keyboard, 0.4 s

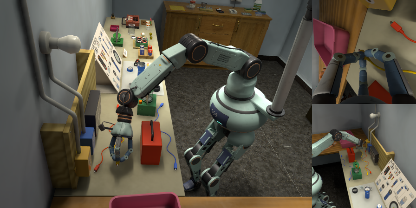R -77 793 697, -7 70 -71, 13 71 69, 5, tips 0 -7 142, 11 4 143, -12 4 144. Base. Camera 874, 6 59 81, 100 -10 0

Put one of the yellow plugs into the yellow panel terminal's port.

> a16 r3 s11 e16 x2 thumb 0 -1 0
